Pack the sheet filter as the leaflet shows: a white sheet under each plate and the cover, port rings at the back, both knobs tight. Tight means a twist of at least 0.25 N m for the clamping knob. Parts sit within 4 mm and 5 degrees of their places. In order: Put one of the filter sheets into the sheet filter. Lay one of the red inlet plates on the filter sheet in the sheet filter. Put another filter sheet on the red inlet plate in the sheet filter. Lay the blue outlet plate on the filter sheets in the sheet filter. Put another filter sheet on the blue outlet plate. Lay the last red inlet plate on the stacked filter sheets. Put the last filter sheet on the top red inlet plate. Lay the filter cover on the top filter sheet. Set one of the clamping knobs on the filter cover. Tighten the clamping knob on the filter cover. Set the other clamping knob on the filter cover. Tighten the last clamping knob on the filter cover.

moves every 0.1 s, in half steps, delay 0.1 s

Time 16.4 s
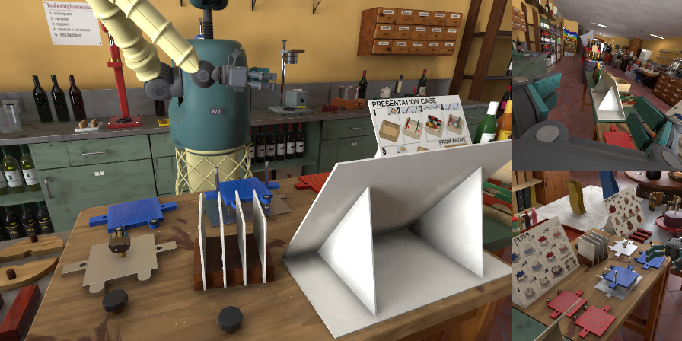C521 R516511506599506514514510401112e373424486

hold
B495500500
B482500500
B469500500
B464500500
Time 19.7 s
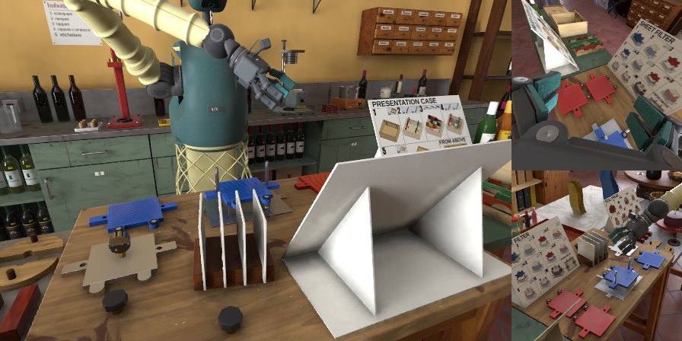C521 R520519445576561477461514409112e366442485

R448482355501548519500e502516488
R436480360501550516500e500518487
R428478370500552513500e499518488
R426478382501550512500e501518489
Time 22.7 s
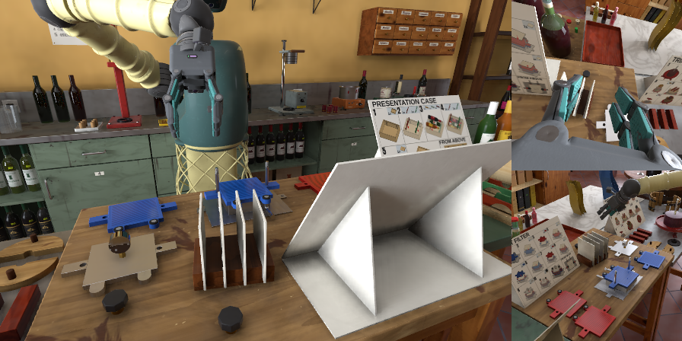C521 R474524373510575435401500486058e367463472

R502576483500500500486
R501552489
R503534495
R501514498
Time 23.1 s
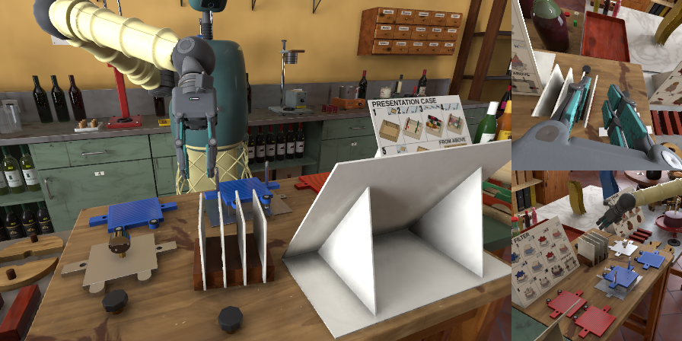C521 R474541369509575435401500486032e369470468

hold
hold
hold
R504516493500500500490
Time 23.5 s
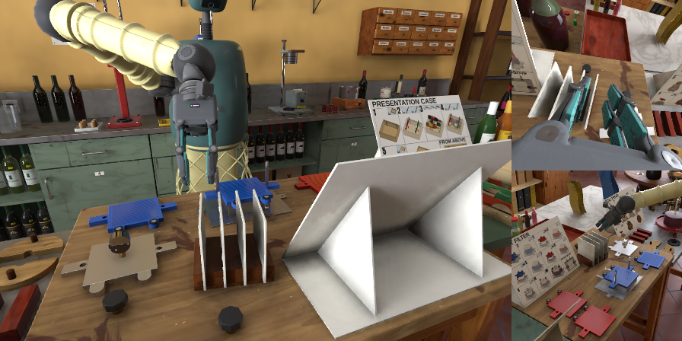C521 R474543369510575435401500486032e369471468

R506534485500498500500
R506548480
R502546479
R502538483
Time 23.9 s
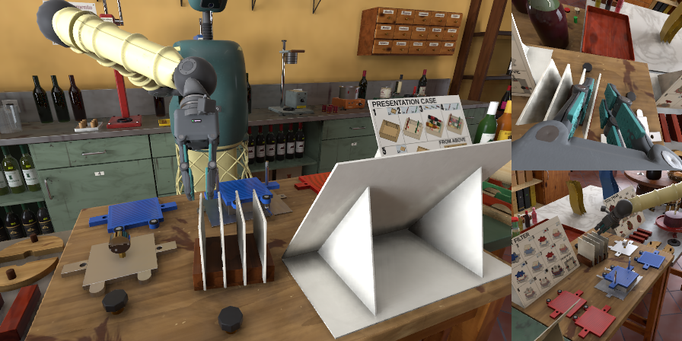C521 R475550366510575435401500485022e371475466

R504528488
R503514495
hold
hold
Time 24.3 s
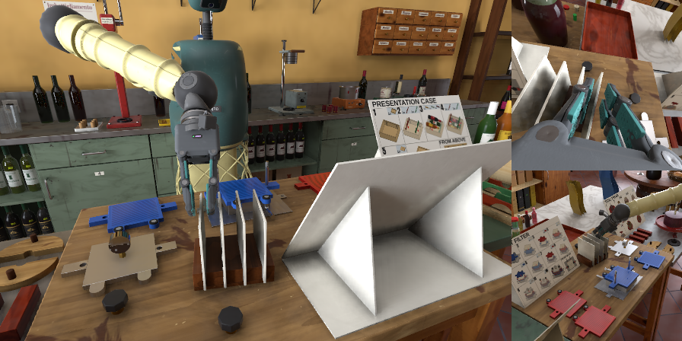C521 R476555363510575435401500485022e373478464

R501500503499500502478
R502500501
R502500501500500500500
hold
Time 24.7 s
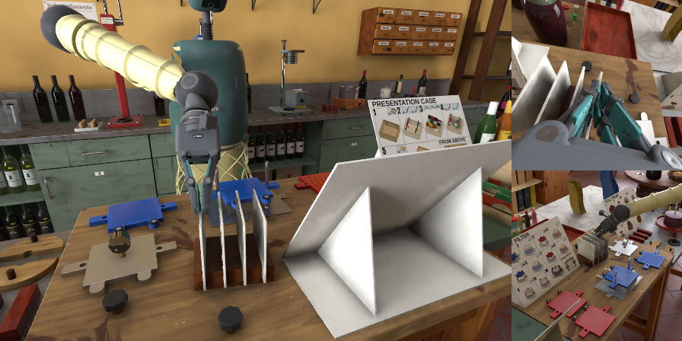C521 R476555363510575434401499485003e374478465

hold
hold
hold
R500476500
R499450502
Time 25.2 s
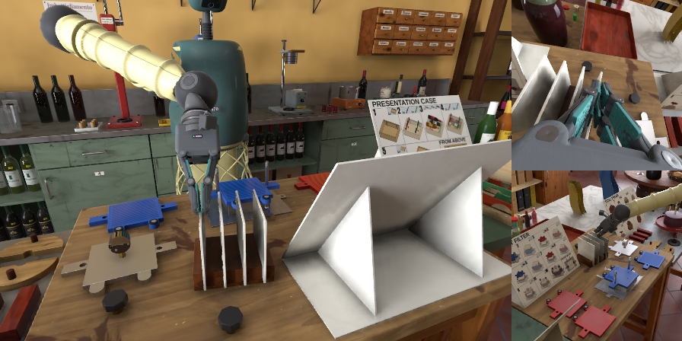C521 R476555363510575434401500485003e374478465

R499424515e484470514
R499408529
R494402542
R492402550496496503500
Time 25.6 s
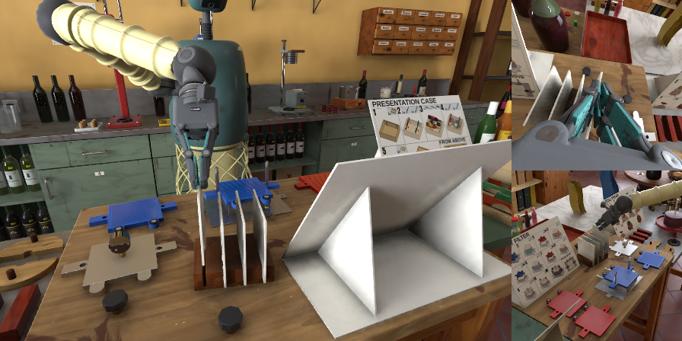C521 R475541366510575434401500485003e370472467

R495416556489488508500
R498434555483482511500
R501460546477478513500
R503480538476476516500
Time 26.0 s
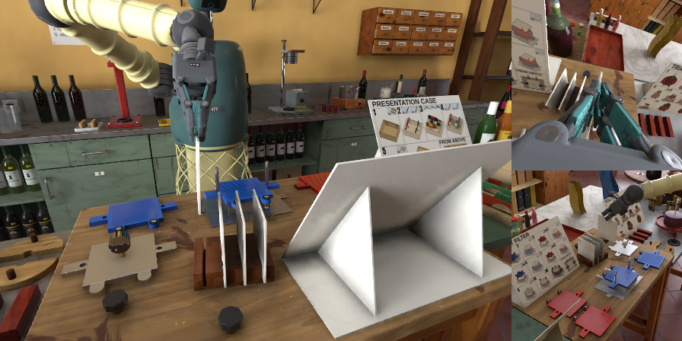C521 R474523378512570429403494477003e363460474

R504492531476476516500
R505494530475476514500
R505498530475474514500
R506500528475474514500
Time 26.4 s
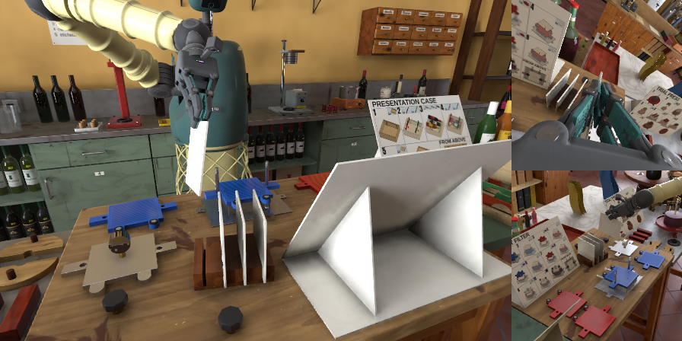C521 R475520385518557420410477463003e358457478

R506498528475476514500
R506498528474476516500
R505498530476474516500
R505500530476474515500
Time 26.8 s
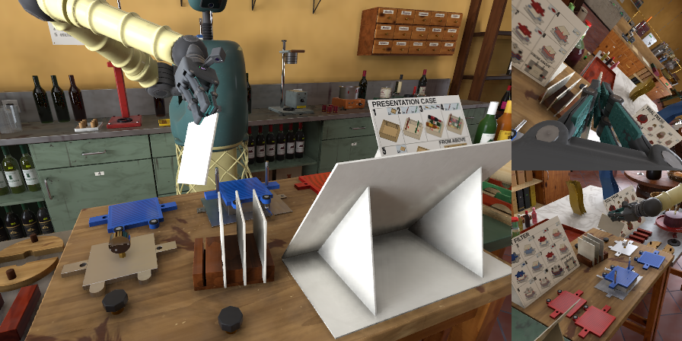C521 R476519391528543414421459454003e353457480

R507502531475476514500
R506504532474476516500
R506506535474474516500
R507506538475474514500
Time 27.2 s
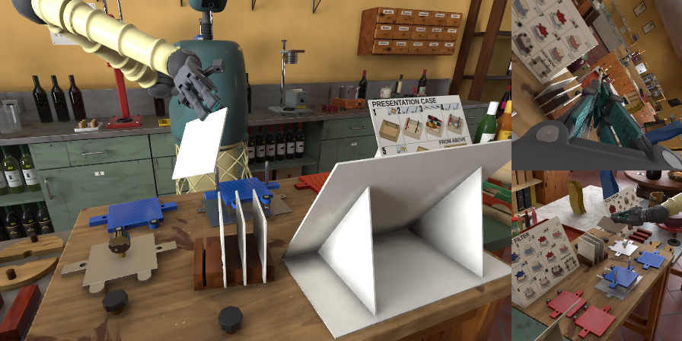C521 R477520398539531413437441450003e347459481

R506510539475476514500
R505514541475476514500
R508518545475474514500
R508522549476474516500
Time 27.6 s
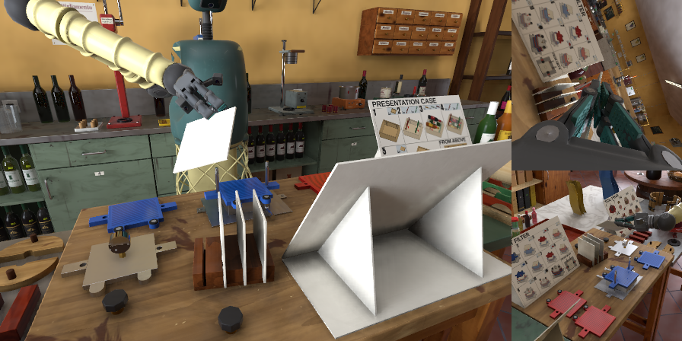C521 R478522407552520417453425453003e341463482

R510526555476474516500
R510530559475474514500
R509538564475474514500
R510548571475474514500
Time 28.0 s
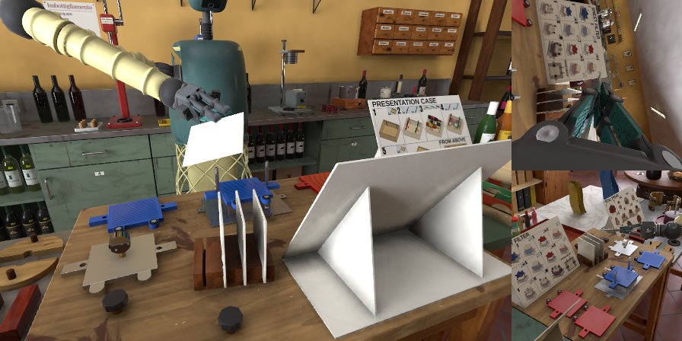C521 R480527419565512425471412461003e335469481

R511556578475476514500
R512564585476476515500
R512568588477476513500
R513570586478478511500
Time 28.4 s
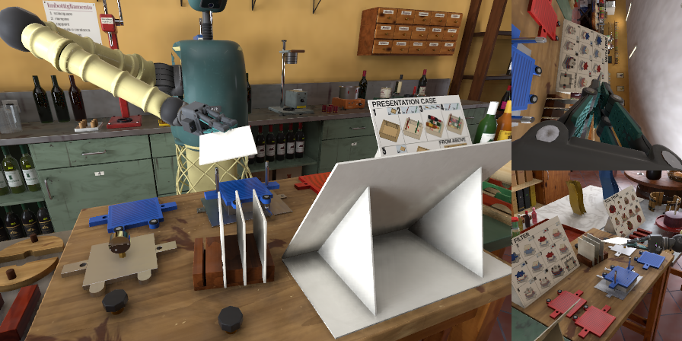C521 R482539435577507436488404475003e333478479

R512568581480480512500
R510562575482480513500
R509544557486484509500
R505528537491490504500
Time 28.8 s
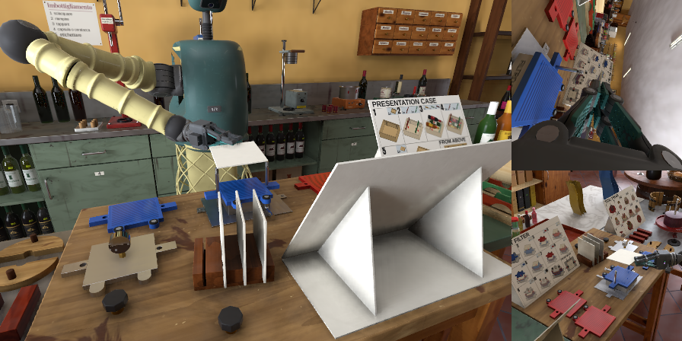C521 R485554453585505448500401489003e335486476

R503514515
R502506505499498502500
R502500501
hold
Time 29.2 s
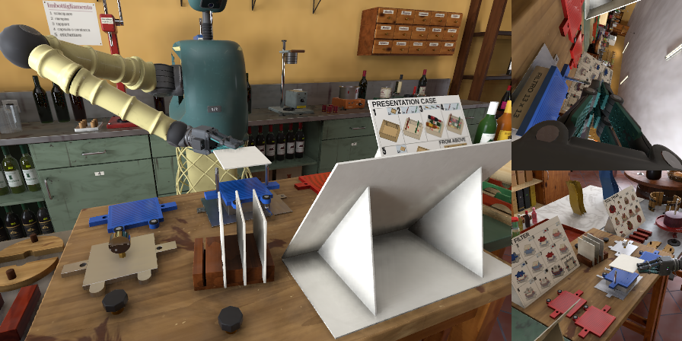C521 R485558458587505452502400493003e336488474

hold
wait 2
R501500498
hold
R500500500
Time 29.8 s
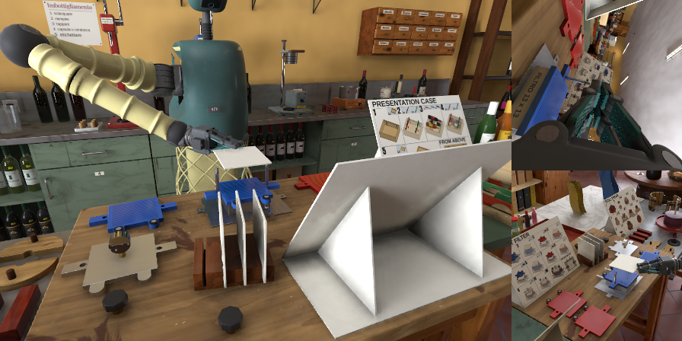C521 R485558458587505452503400493003e336488474

hold
hold
R498516504500502500500
R495534504
R496554503
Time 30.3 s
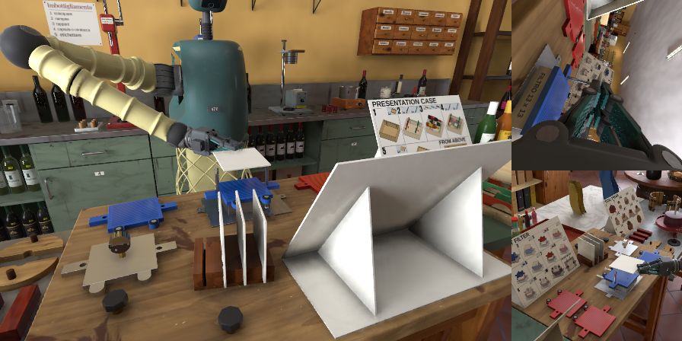C521 R485560458587505451503400493003e336489474

R499566502
R500562500
R500552500
R501540503
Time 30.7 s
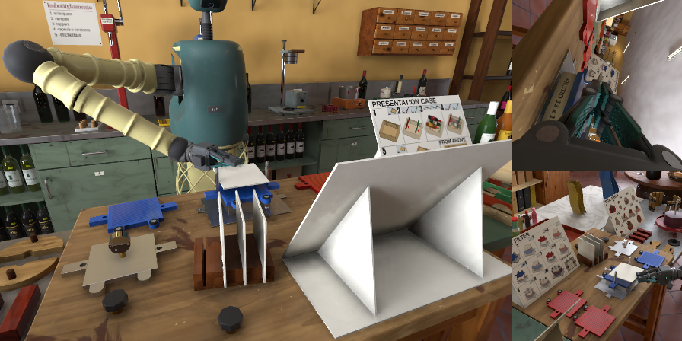C521 R485573458587505451502400493003e338499471

R501528503500500500522
R500514500
R500504500
hold
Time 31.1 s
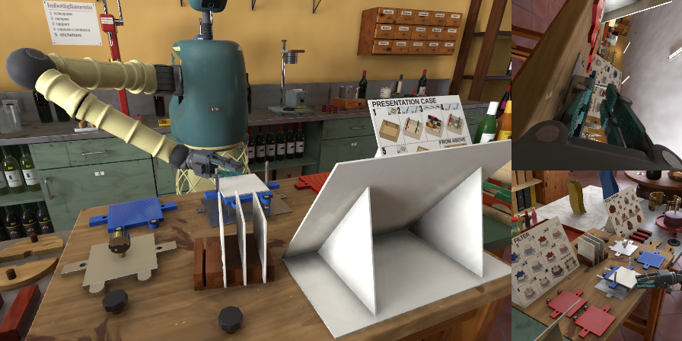C521 R485579458587505451502400493029e340504469

R500498504
R493498521
R488498536
R490490531
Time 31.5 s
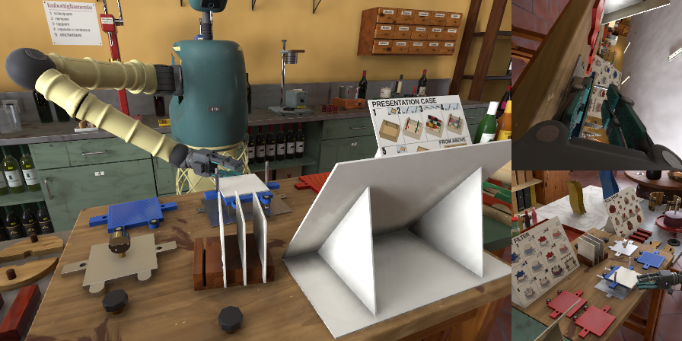C521 R483578461587505451502400493028e339503470

R497484510
R507488488
R511496474
R510500472
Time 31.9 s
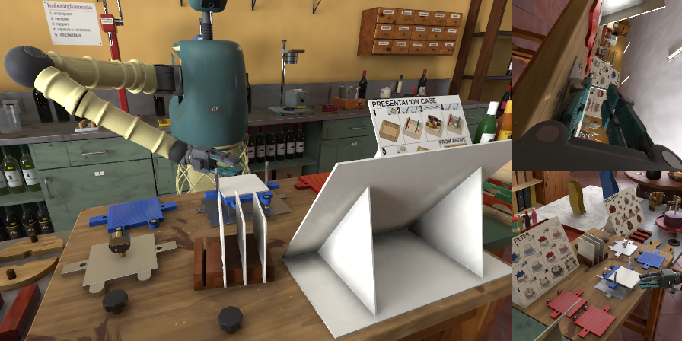C521 R483576462587505451502400493028e338502470

R508500477
R506500485
R505500491
R503500495
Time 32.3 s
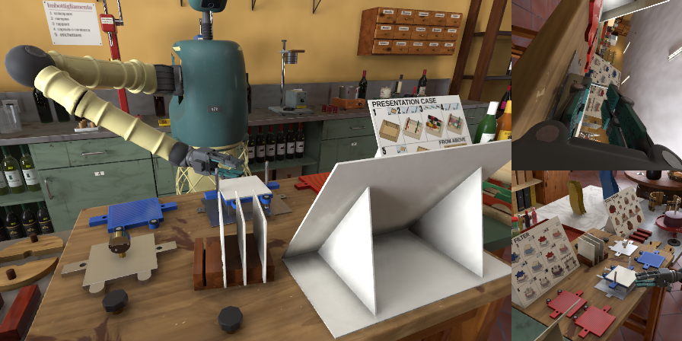C521 R485576457587505451502400493028e339502470

hold
hold
hold
R494490520501502503500
R495478536503504504500
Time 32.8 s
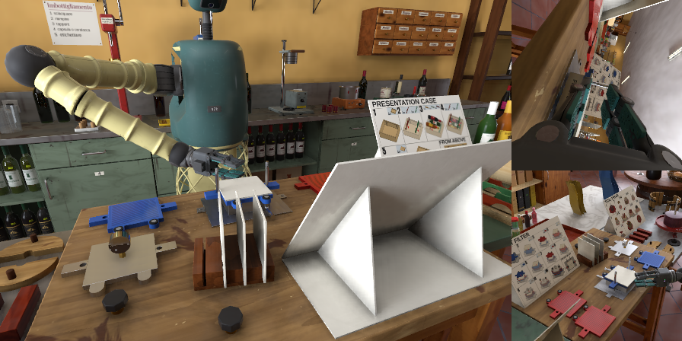C521 R485576457587505451503400493028e339502470

R511466526506514510500
R531462505511522517500
R545462488513526523500
R546464481514528525500
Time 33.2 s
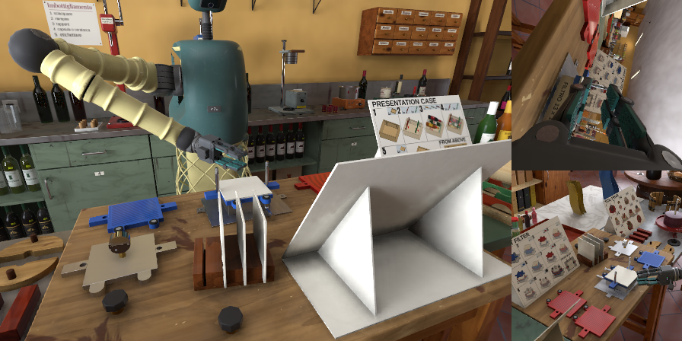C521 R488569461580516442510401486028e346491469

R546462477514528525500
R547462475515528524500
R549464476515530524500
R547464480516528524500
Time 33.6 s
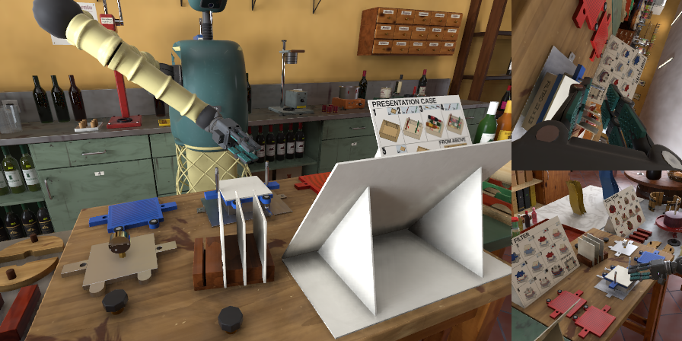C521 R498561456562535430522406473028e368469469

R547464484519526524500
R544464489523524521500
R541468499527522517500e564430541
R537472506531518514500e548444539
